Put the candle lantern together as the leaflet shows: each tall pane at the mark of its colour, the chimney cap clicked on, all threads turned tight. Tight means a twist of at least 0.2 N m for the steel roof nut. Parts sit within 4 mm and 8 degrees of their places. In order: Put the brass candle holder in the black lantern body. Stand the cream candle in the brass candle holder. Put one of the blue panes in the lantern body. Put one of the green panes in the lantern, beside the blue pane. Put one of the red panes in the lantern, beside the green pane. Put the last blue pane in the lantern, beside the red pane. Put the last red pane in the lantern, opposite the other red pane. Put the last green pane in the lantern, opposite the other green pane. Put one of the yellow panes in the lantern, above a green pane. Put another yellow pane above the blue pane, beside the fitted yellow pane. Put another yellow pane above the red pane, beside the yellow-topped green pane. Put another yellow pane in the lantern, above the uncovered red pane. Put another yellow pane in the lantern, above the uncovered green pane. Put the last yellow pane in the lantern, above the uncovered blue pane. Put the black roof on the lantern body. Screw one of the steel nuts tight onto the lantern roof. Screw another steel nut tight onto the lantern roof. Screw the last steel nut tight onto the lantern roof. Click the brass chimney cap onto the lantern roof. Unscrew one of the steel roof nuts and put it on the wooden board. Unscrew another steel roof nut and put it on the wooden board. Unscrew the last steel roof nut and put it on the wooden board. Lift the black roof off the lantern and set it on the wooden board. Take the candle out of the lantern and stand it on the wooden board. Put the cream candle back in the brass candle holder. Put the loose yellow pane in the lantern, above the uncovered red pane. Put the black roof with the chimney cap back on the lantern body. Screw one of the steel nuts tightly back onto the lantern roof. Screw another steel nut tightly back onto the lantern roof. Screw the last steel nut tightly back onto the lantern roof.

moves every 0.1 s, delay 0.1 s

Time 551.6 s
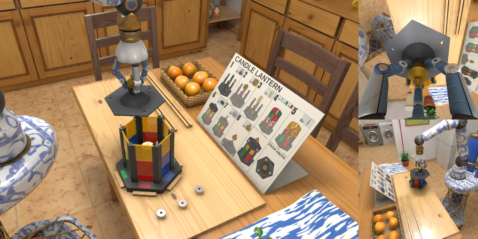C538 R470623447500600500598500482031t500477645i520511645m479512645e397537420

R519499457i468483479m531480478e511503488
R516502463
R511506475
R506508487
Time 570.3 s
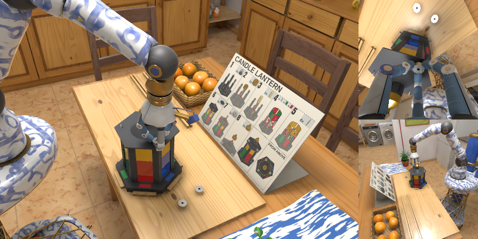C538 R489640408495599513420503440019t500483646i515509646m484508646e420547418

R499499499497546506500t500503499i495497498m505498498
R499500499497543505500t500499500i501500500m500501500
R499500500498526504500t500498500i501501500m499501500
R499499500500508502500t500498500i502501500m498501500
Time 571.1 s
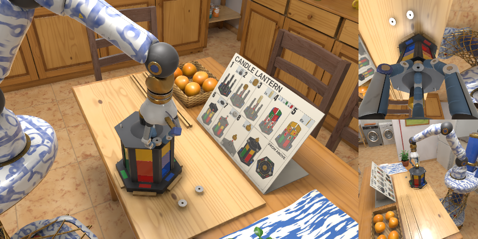C538 R488638408494599512400494496027t500479646i519511646m481510646e420547421

R500497500502448496500t500498500i501500500m499501500
R500499500504446494500t500500501i499500500m501500500
R500500500505447493500t500501500m501500500
R500500500506447492500t500501500i499500500m501500500
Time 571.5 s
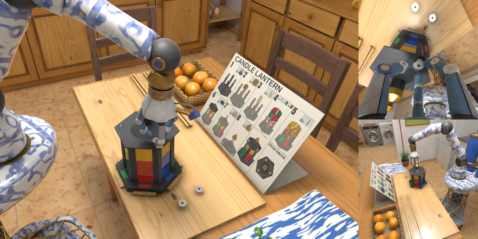C538 R488637408492599510433502426028t500478647i519511646m481511646e419547418

R500499500506447493500
R500499500504447493500m499500500
R500500500504447493500i501500500
R499500500504447494500
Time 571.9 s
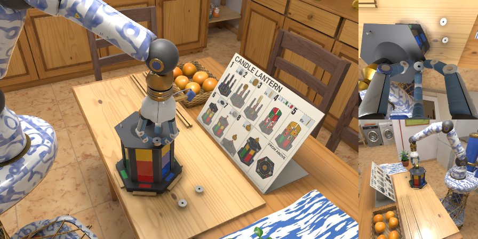C538 R488637408495599512508512401027t500479647i518511646m481511646e418546414

R500500500503446494500
R500500501503446493500e498500488
R500500501504447494500
R500499499504447494500
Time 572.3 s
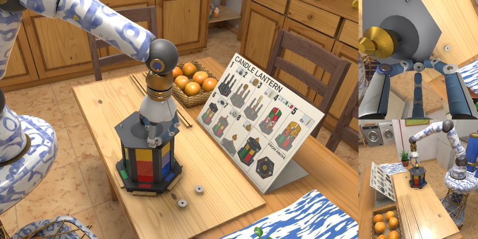C538 R488637408494599511579511440028t500479647i519511646m481511646e417546410

R500500500504447493500
R500500501503447493500
R500500500503446494500
R500500500503446494500
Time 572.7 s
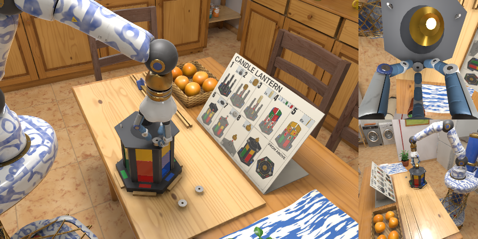C538 R488637408495599512598503517028t500479647i519511646m481511646e417546406

R500499500504447493500
R500499500504447493500
R500500500503447494500
R500500501503447494500
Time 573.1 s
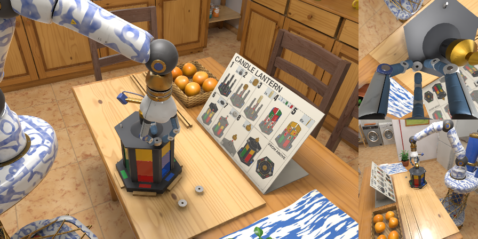C538 R488637408494599512554493584028t500479647i519511646m481511646e416546402

R500500500503446493500
R500500500503446493500
R500500500503447493500e499503486
R500500500504447493500
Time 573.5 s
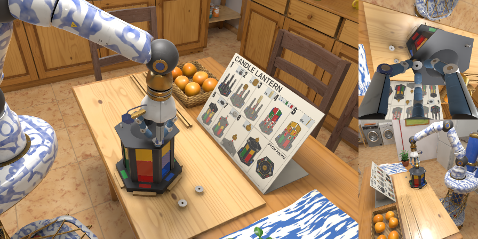C538 R488637408494599511474487596028t500479647i519511646m481511646e416547399

R500499500504447494500
R500499501503450494500
R500500500502469496500
hold
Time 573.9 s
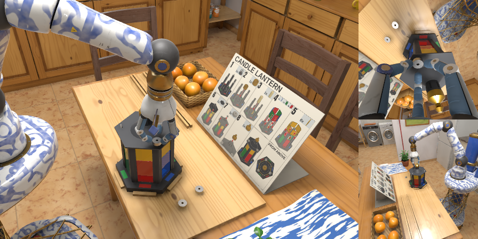C538 R488637408494599512415489551028t500479647i519511646m481511646e416548393

hold
hold
hold
R500504499
R500508498t500503500i498499500m502499500
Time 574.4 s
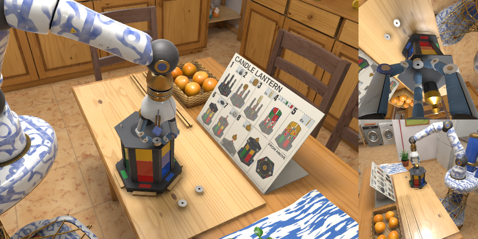C538 R488637408494599512413489549028t500479647i519511646m481511646e416548392

R500507499t500504500i496498500m504498500
R500504500
R500502500t500503499i497498499m503498499
R500501500500504500500t500509495i489493494m511494494
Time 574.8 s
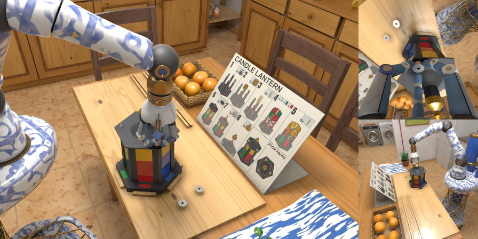C538 R488640407494599512413489549023t500481647i517510647m483510647e417549392

R500501500498523503500t500516492i482489489m519489489
R500500500497544506500t500514493m518490490
R500500500497554507500t500515492i481489488m518488488
R499500499496555507500t500516492i480489488m518488488
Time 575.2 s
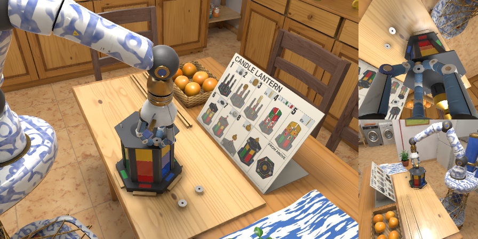C538 R489640407494599512436487576019t500483646i516509646m485509645e417549394

R499500500496555507500
R499500500497556507500t500516492i478488487m519487488
R499499500497556507500t500517491i478488486
R499500500496555508500m518486488
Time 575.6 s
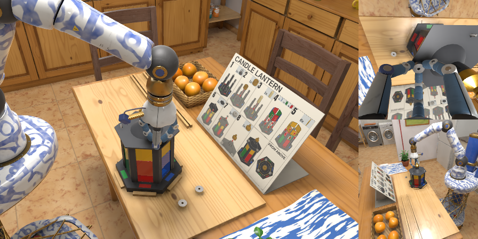C538 R489640407495599512516489598019t500483645i516509646m486509645e417547400

R499500500497555508500
R499500500497556507500e501499506
R499500500496556507500
R499500500497556507500
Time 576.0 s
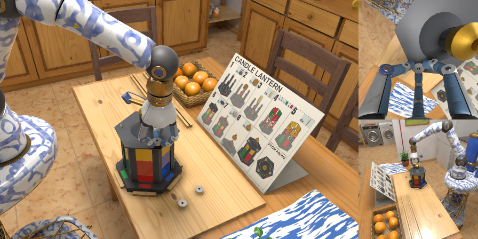C538 R489640407495599512585498552019t500483646i516509646m486509644e418547404

R499500501497555507500i477488485m517487489
R500500501497555507500
R500500501497556507500
R500500500497556507500
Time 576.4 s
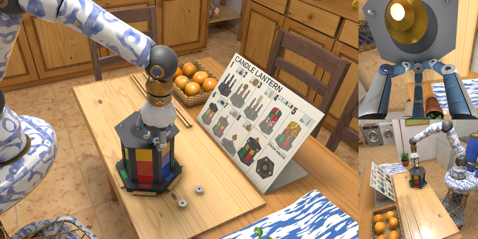C538 R489640407495599512595508470018t500482646i515509645m486508644e418546408

R500500500497555507500t500519489m517487489
R500500500497555507500
R500499500497555507500t500521489i480487487m518487489e501501506
R500499500497556507500t500522488i480486487m520487488
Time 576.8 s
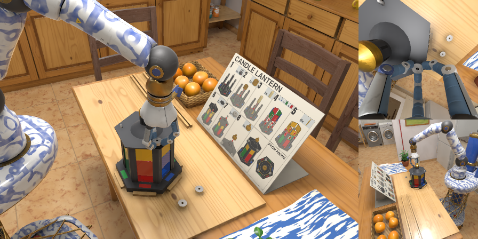C538 R489641407495599512539513409018t500481646i514509644m485507644e419547413

R500500500496556507500i480485486m521487486
R500500500496555507500i481486487m521487486
R500499500497555506500
R500500500497556506500t500516492i486489492m516490491
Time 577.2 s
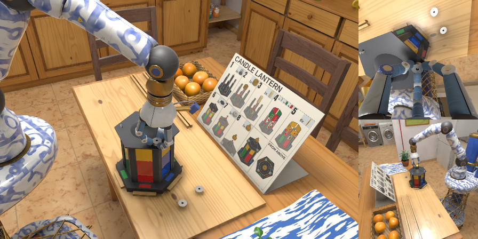C538 R488641407494599512455508411018t500482646i513509644m485507645e420547417

R501500500496556507500t500506498i495496498m506496498
R501499500497551507500t500499500i501500500m500500499
R501500499498531504500t500498500i501500500m499500499
R500500499499511501500t500497500i501500499
